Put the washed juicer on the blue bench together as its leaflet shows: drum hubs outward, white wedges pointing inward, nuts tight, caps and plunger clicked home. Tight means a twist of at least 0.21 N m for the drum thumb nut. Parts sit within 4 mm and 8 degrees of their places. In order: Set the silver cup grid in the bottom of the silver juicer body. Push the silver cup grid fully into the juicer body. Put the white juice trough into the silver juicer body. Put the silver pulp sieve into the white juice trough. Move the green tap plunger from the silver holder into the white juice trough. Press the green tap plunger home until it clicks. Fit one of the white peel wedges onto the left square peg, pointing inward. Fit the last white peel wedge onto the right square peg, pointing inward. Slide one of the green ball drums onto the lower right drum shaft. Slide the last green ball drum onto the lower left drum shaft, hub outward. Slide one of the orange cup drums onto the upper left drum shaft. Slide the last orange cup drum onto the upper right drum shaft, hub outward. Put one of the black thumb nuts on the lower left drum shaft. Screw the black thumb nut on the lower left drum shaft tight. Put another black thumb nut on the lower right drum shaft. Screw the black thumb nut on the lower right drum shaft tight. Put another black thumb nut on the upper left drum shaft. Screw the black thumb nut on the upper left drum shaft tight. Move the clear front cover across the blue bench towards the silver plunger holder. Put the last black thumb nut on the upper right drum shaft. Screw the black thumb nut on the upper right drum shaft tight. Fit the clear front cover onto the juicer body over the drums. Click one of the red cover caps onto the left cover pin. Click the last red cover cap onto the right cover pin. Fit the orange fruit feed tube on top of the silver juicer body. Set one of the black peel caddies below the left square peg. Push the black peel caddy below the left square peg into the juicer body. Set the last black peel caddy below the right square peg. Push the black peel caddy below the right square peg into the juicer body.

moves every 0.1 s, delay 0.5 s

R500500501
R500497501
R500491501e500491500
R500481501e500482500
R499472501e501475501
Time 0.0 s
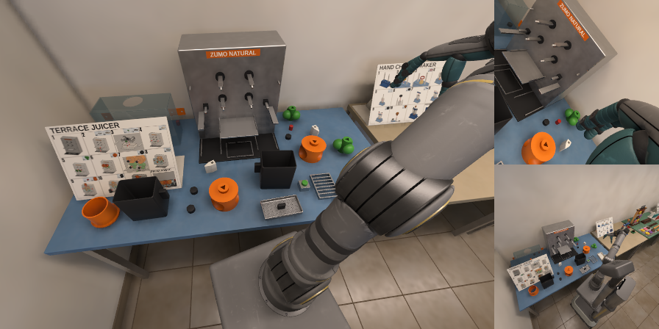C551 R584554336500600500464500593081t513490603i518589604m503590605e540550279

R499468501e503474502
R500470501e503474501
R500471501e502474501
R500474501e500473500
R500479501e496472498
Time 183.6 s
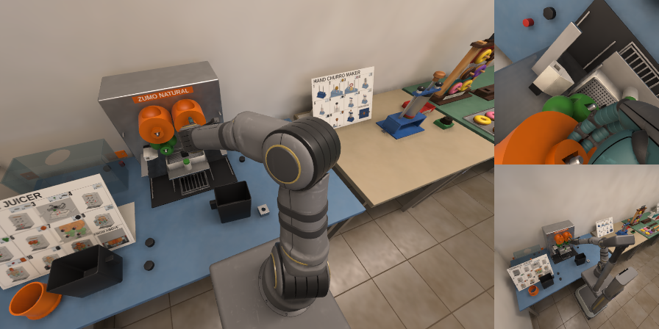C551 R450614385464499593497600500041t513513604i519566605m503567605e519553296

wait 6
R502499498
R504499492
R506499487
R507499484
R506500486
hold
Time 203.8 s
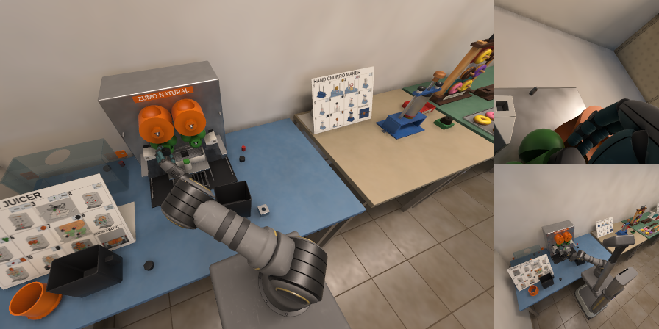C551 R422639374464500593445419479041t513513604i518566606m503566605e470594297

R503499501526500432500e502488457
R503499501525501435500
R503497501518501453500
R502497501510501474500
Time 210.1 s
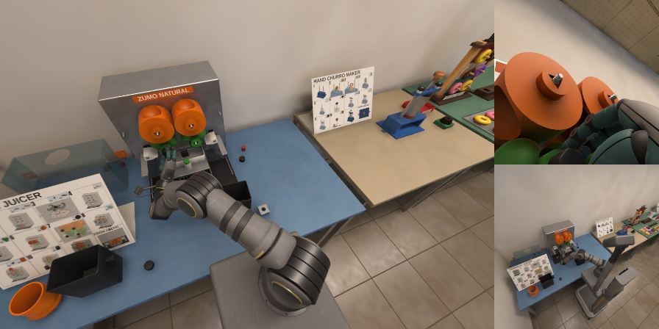C551 R423638374464500593564427525029t511516604i519556605m503559605e473600306

R506499485e497492493
R507499484e496492491
R506500488
R504500494
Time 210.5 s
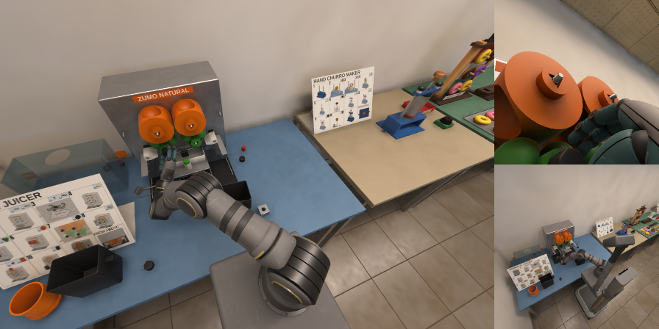C551 R423638374464500593564427525043t512511604i518567605m503566605e473600306

hold
hold
R500496477498500499500t500498500i500502500m500502500e495487483
R499494454494498496500e492473466
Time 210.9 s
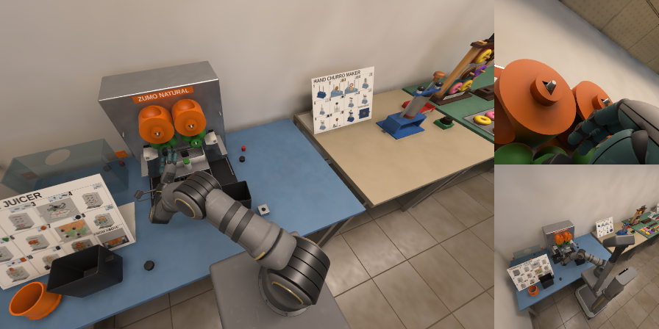C551 R424638370464500593564428525042t512512604i518567605m503566605e472598304

R496495444486496490500e495459455
R495500449478494485500e505453461
R495507458472493481500
R495514464469492479500
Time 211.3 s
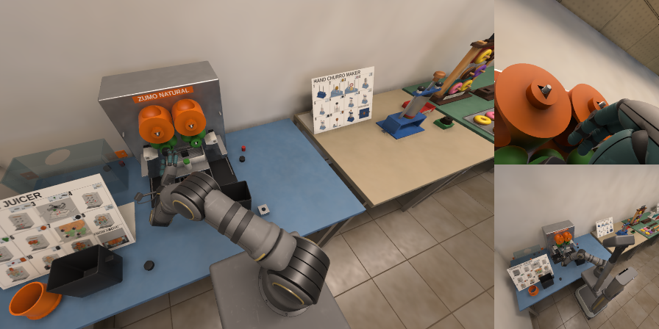C551 R425638369464500593564427525042t512512604i518567605m503566605e472597303

R497520468469491478500
R499524470469490478500
R502528472468490478500
R504533472468491478500
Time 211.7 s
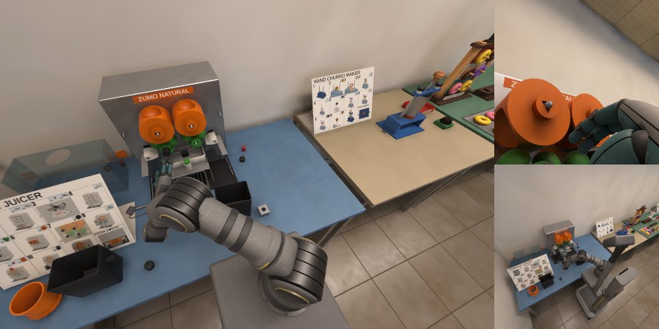C551 R424637354461515591556426537045t512510604i518569605m503568605e471586292

R507537473468491478500
R509541473468491478500
R512545474468490479500
R515550474468490479500
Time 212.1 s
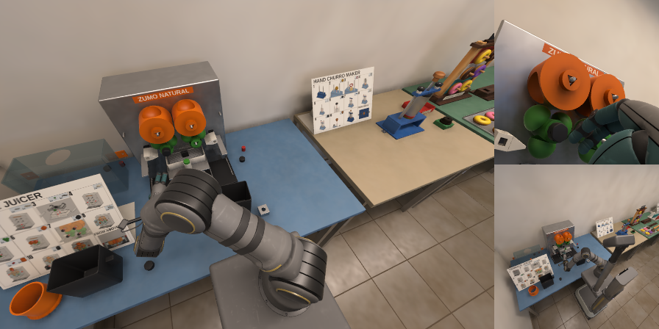C551 R422645342462554575534433566046t512510604i518569605m503568605e478573288

R517555476468490479500
R517556479469491479500
R512541485477494485500
R507522492
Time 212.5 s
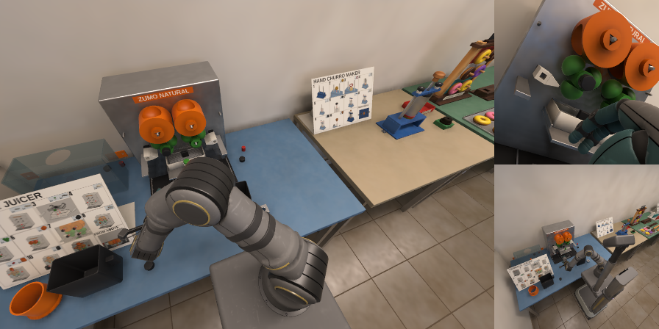C551 R424658332473585546511455589046t512510604i518569605m503568605e483568289

hold
hold
hold
hold
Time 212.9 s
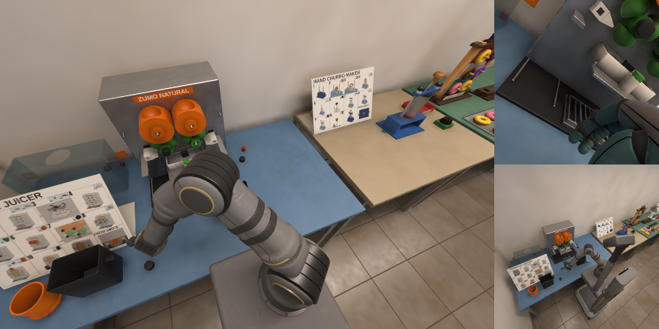C551 R430676322493599511494488599046t512510604i518569605m503568605e484569294

B498503500
B492513500
B483526500
B475537500
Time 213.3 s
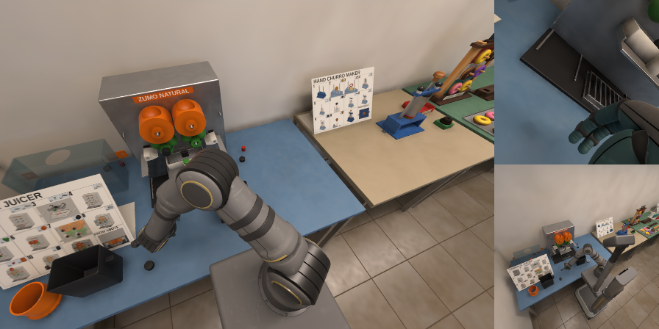C551 R432681320500600500491500600046t512510604i518569605m503568605e484571297

B471544500
B470546500
B472543500
B477535500
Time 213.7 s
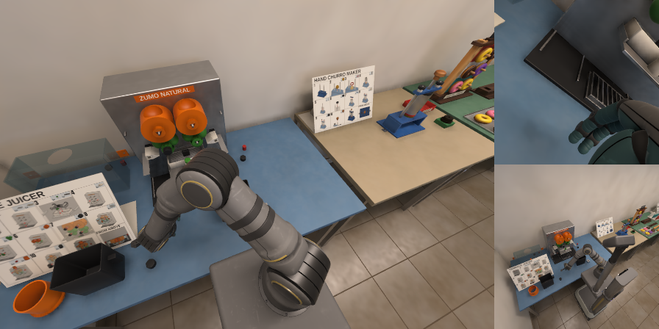C551 R431682319500600500491500600046t512510604i518569605m503568605e484571297

B484524500
B492512500
R502500503
hold
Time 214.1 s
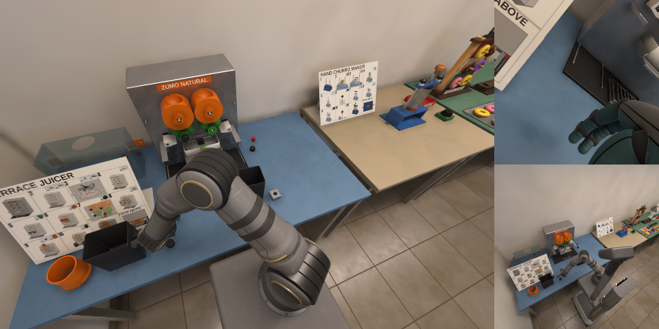C551 R432681320500600500491500600046t512510604i518569605m503568605e486571300

hold
hold
hold
hold
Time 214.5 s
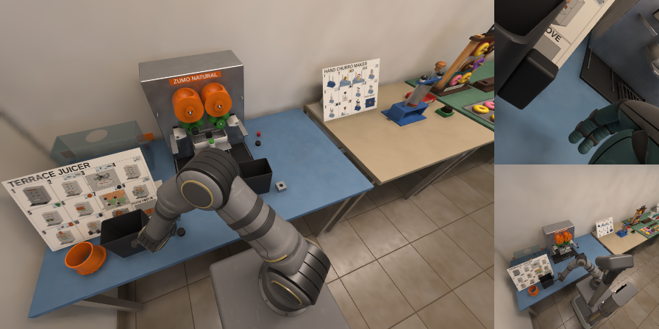C551 R432681320500600500491500600046t512510604i518569605m503568605e484571298

R502512500500489500500
R503524500500480500500
R504531499500480500500
R504531499500486500500
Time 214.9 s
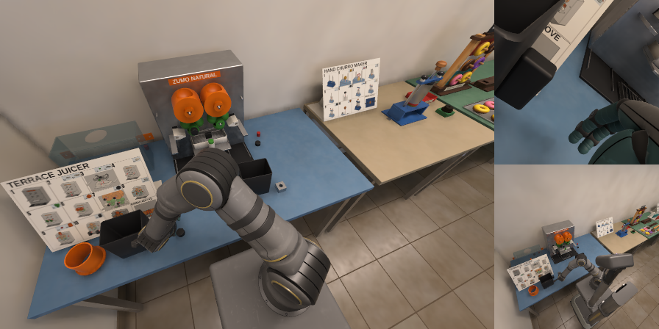C551 R432682320500600500491500600046t512510604i518569605m503568605e484571297

R502525499
R501519500
R501511500
R501505501
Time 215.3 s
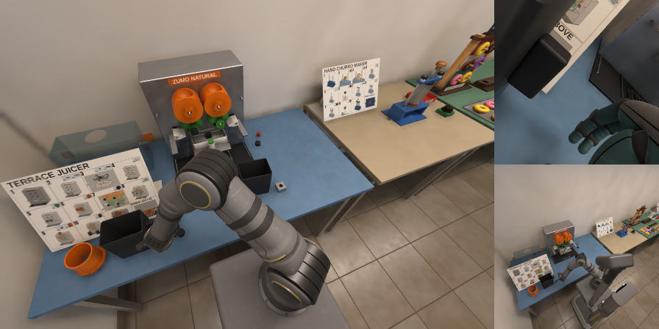C551 R432686320500600500478500598046t512510604i518569605m503568605e483572298

hold
hold
hold
Rt500506500i500495500m501495500
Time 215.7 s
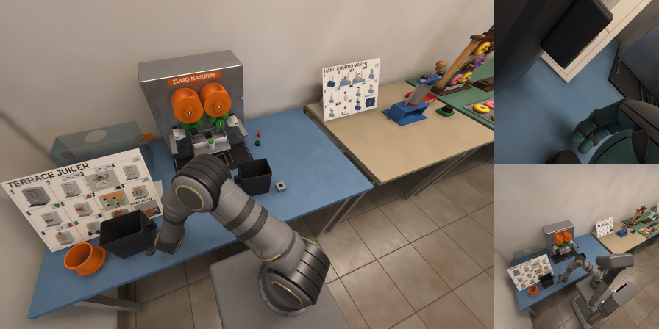C551 R433694319500600500470500595046t512510604i518569605m503568605e480577299

hold
Ri500495500m500495500
Rt500504500i500495500m500495500
Rt500504500i500495500m500495500
Rt500504500i500495500m500495500
Rt500504500i500495500m500495500
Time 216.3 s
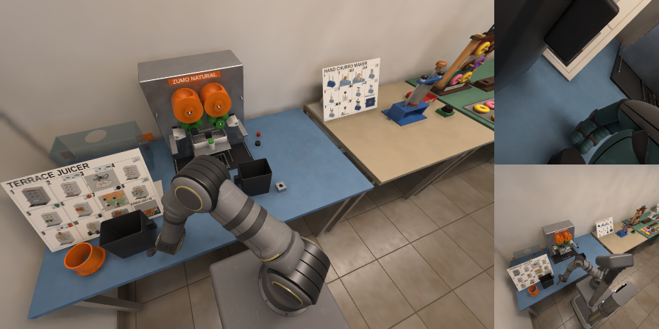C551 R433695320500600500470500595044t512511604i518568605m503567605e479578299

Rt500504500i500495500m500495500
Rt500499500i500497500m500501500
Rt501505499m500499499
Rt501510498i499496499m500498499
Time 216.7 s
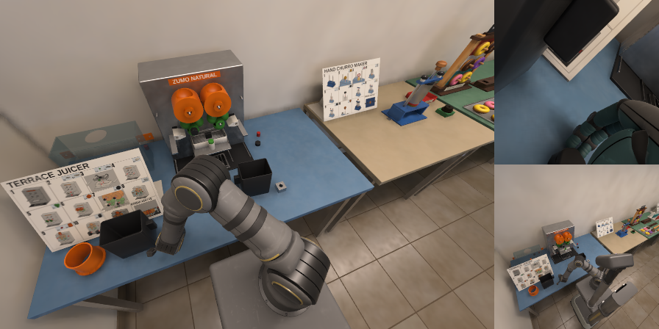C551 R433695320500600500470500595031t512517605i518561605m504560605e479578299

Rt501509498i499497499
R501495500t500507499i500496499m500497499
R501485500t500506499m500496499
R501481500
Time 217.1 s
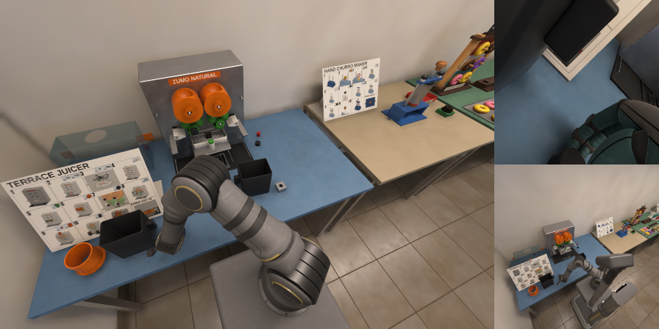C551 R433695320500600500470500595026t512518605i518557606m504557606e479578299

hold
R500493501
hold
hold
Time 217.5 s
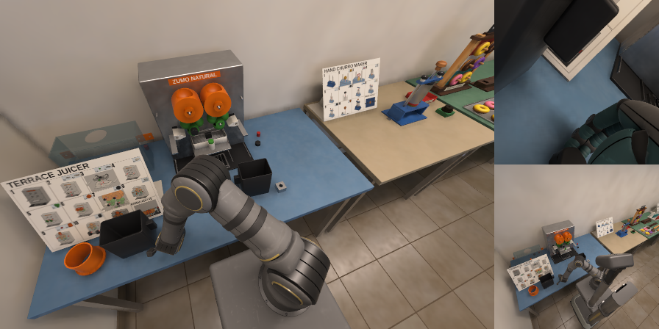C551 R433695319500600500470500595025t513520604i518557606m503558605e479578299

Rt500507499
Ri499495499
hold
R504492509504502504500
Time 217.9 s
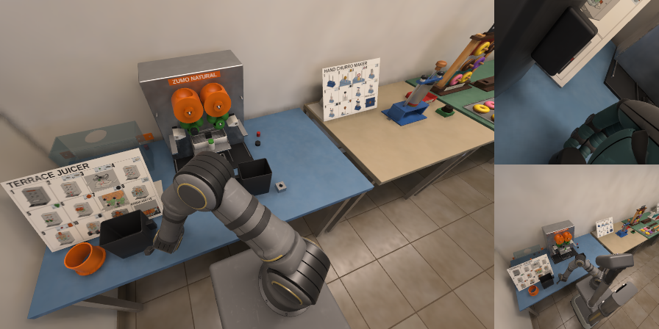C551 R433690319500600500470500595025t513520604i518557606m503557605e481575298

R508479525512506511500t500508498
R515468541518509517500
R521462552522510520500
R527462558523511521500t500509498
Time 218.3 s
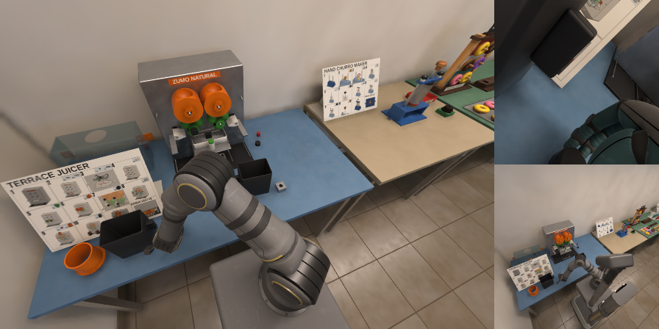C551 R433690320500600500470500595025t513520605i518557606m503557605e481575298

R530462559523511521500
R533463560523511521500
R535463559523510520500i500495498
R537464559524511520500
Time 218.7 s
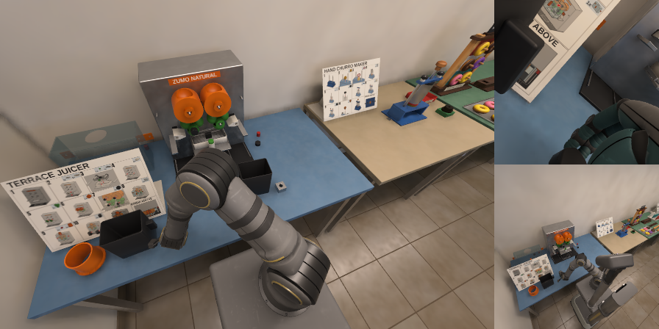C551 R435684329489598514477484596024t513520604i518556606m503557605e483572298

R538464558524511520500
R539465558524511521500
R540465557524511521500
R540466557524511521500
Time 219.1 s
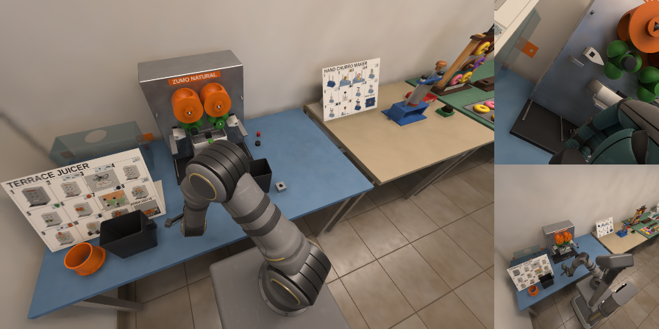C551 R444671349470586540496457590024t512520604i518557606m503557605e488569300

R539466558525511521500
R538467559525512522500
R535468561526512522500
R527473563525512521500
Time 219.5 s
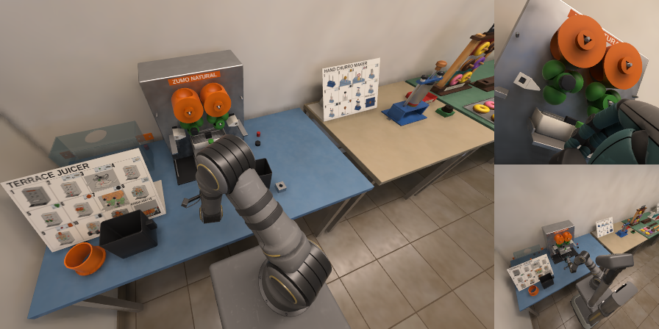C551 R456658369459564565519436575024t512520604i518556605m503557605e490571305

R516479563523511519500
R507487552517508515500
R502493532510505509500
hold
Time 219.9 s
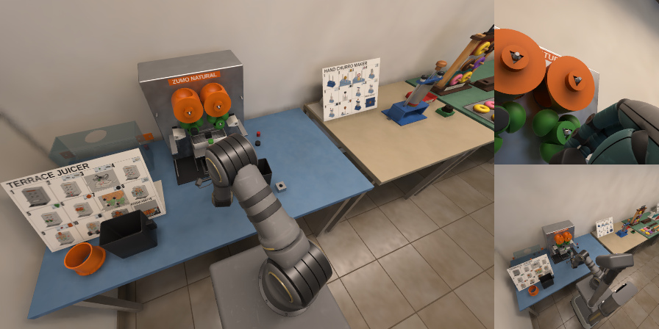C551 R468646388457533584544427551024t512520604i518556605m503557605e492577313

R500498504
R500499501500500501500
hold
R501500500
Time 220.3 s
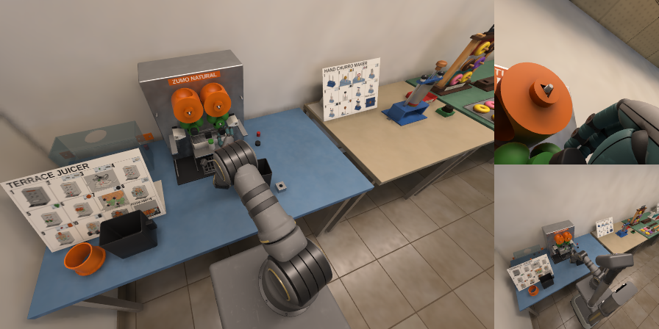C551 R473639408463503593564428527024t512520604i518556605m503557605e493590322

R501500500
hold
R499500503
R497500506
R497500507
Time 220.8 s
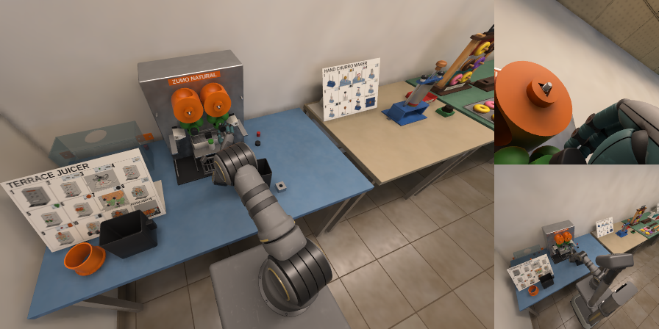C551 R473638410464500593566429525024t512520604i518556605m503557605e493593323

R498500507
R499500505
R499500505
R499500504
R499500504
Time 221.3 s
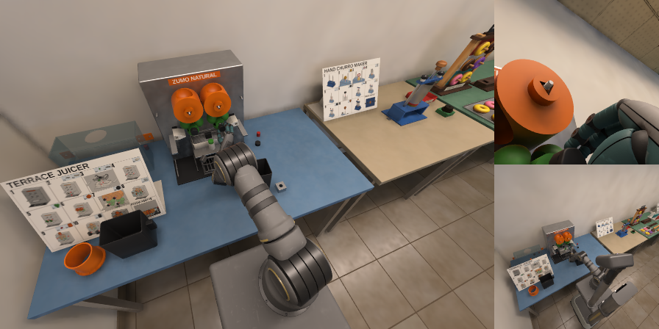C551 R472638411464500593566429525024t512520604i518556605m503557605e493593324

R499500504
R499500504
hold
hold
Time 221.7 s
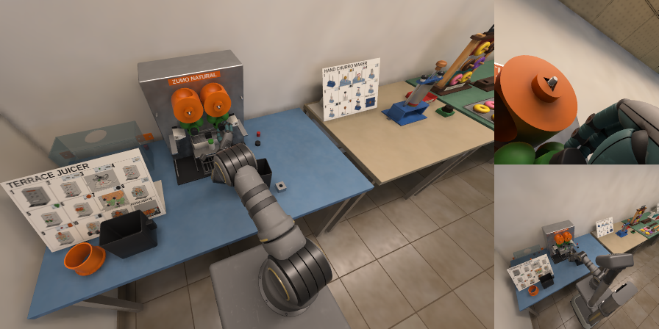C551 R472638413464500593566429525024t512520604i518556605m503557605e493594324

R500500501
Rt499508499m500496499
hold
hold
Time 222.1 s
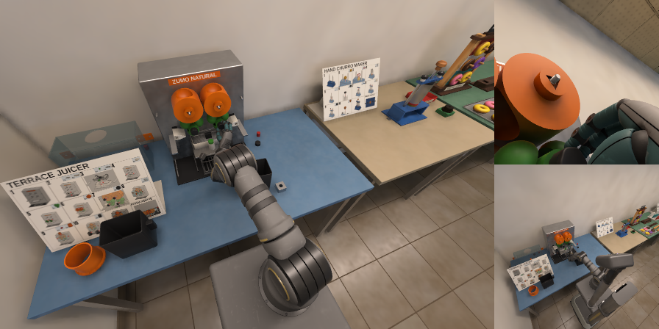C551 R471638414464500593566429525024t513520604i518557605m503557605e493595324

R501500501491500522500
R503500502482500545500
R503500502476500563500
R503500502475500566500
R502500501482500549500
R501500501489500528500
hold
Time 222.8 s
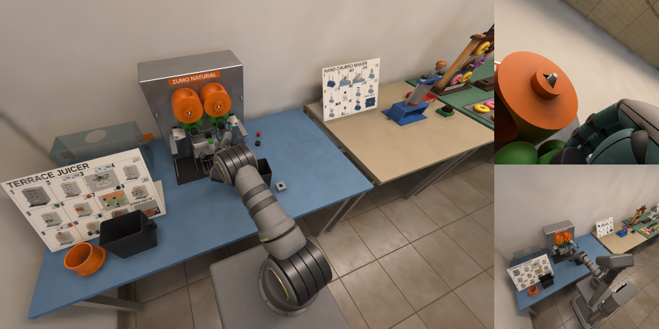C551 R471638414464500593574438528024t512520605i518557605m503557605e494595324

hold
hold
hold
Rt500505499i500498500m500498500
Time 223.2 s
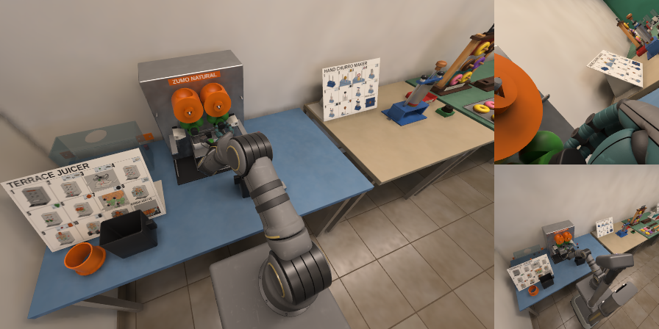C551 R472638414464500593593503536024t512519605i518556605m503557605e501584324

Rt500501500i500499500m500499500
Rt500499500i500501500m500501500
Rt500498500i500502500m500502500
Rt500498500i500503500m500503500
Rt500497500i500503500m500503500
Rt500495500i500507500m500507500
hold
Rt501498499
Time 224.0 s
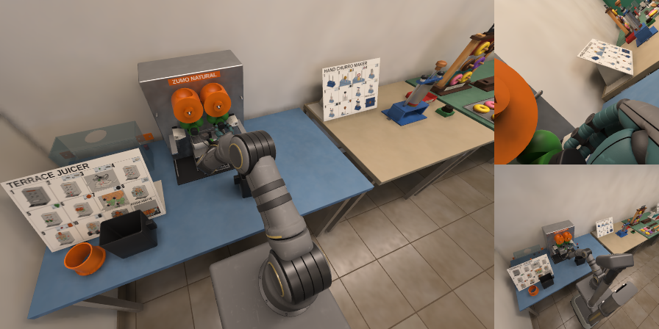C551 R472638414464501593593509536027t512518605i518557605m503558605e503582323

hold
Rt501500500
hold
R498500498
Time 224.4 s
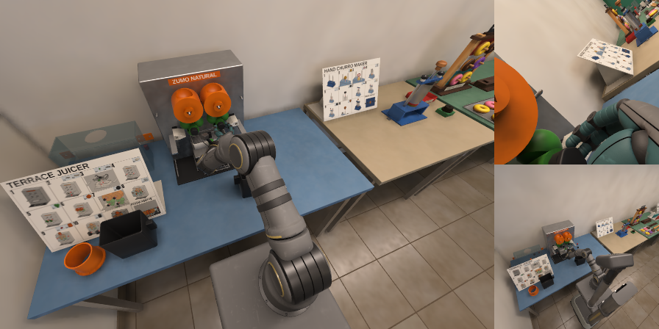C551 R472638414464501593593509536036t512514605i518563605m503563606e503582323

R494500495
R491504493
R491512494
R489517495
R484517494i499498500
R480509492i498495500
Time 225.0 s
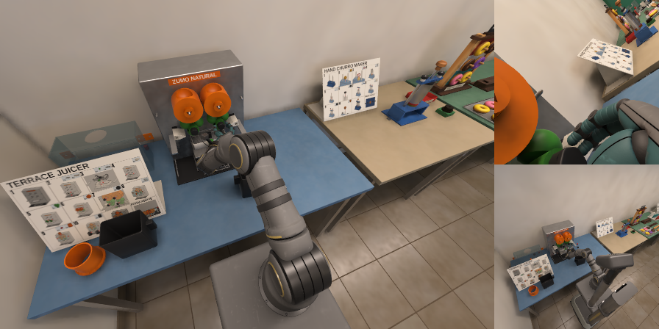C551 R472638414464501593593509536040t513513605i518565605m503566606e503582323

R478498491
R481487493i500492500
R488478495501500500500i501491500
R496472498i502492500
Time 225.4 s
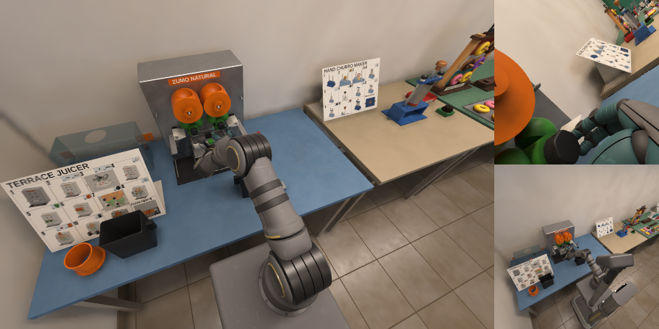C551 R468642412464501593593509535043t513513605i519570605m503566606e501585324

R503471501i503497500
R510473505i501501500
R517476509i501504500
R522488512m502506501
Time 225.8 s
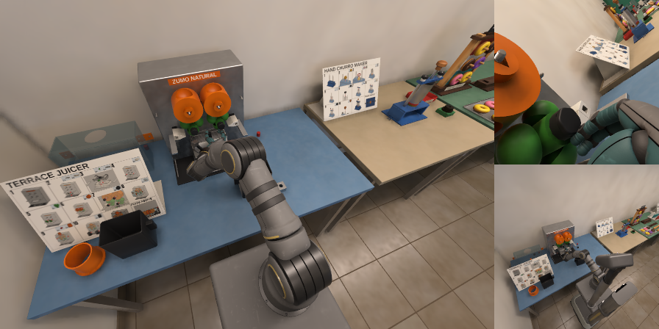C551 R462642409464501593593510536041t513513605i515566605m503566606e498587323

R523501513i500503500m502509502
R519513510m501510502
R513523507m500511502
R506529505m499510502
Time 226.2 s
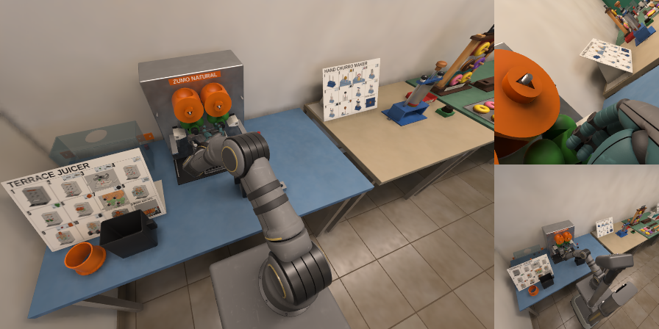C551 R462634409464501593593510535035t513513605i518562605m502559604e499582321

R499530502
R493525498m499499500
R486520494i499497500m499496500
R481510493i499494500m499495499
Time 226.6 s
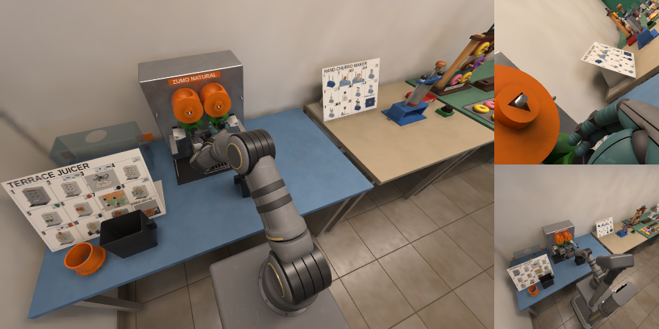C551 R468633412465499594593508535040t513513605i518565605m506565605e502579322

R478499492i499492500m499495499
R481488493i500490500
R487478495i501489500
R495471498i503491499
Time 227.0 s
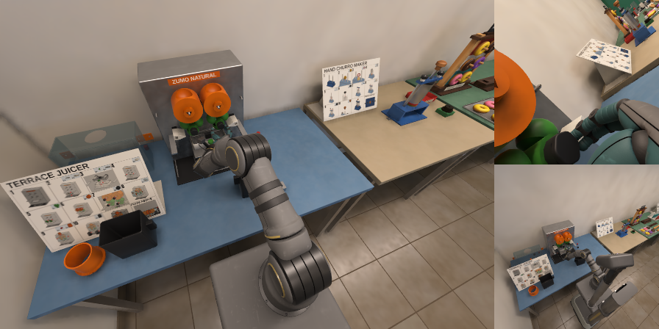C551 R468642412465500594593508535046t513513605i518571605m504571606e500585324

R503471501
R510474504i501502500
R517479508i500505500m501504501
R521489511i500505501m501507502
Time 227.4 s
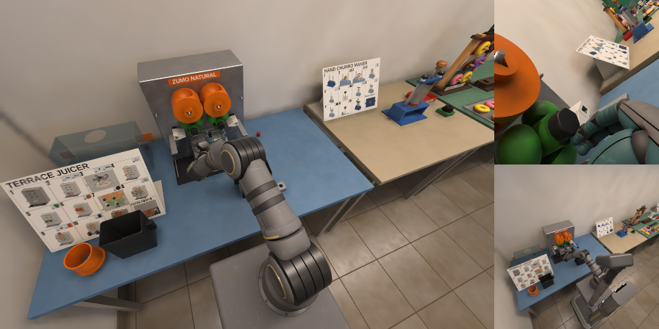C551 R462642409464501593593509535041t513513605i515566605m503566605e498587323

R523501512m501509502
R519513510m501510502
R513523507m500511503
R510525506m500510502
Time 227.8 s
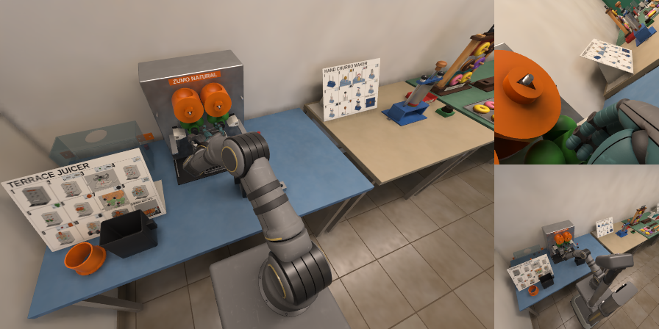C551 R462634410464500593593509535035t513513605i518561605m503560604e499582321

R509520509m498503501
R509510509m499499500
Rm499495499
Rm499495499
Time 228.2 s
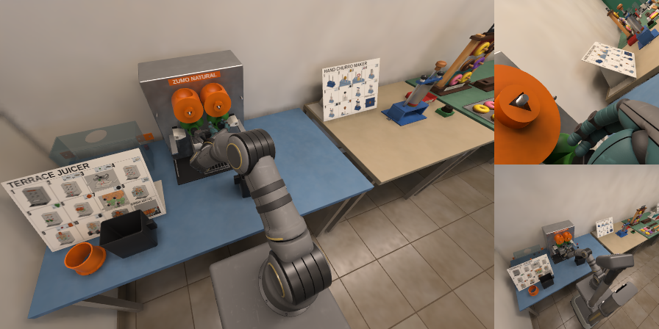C551 R468633413465499594593508535040t513513605i518565606m506565605e502579322

R502500501m499496499
hold
hold
R501500500507500482500
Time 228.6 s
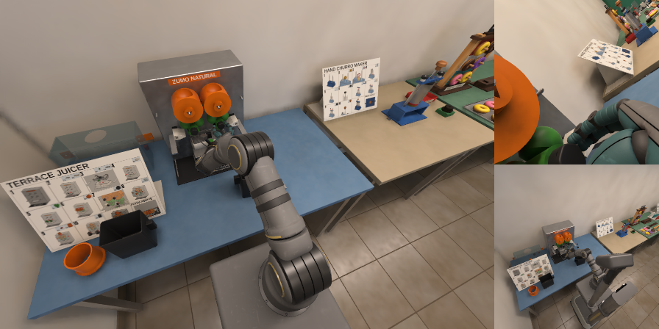C551 R471639414464500593593509536043t513513605i518566606m504571606e502583323

R501500500514500464500
R500499500519500450500
R499499499521500445500
R499499499522500443500
R499500499521500446500
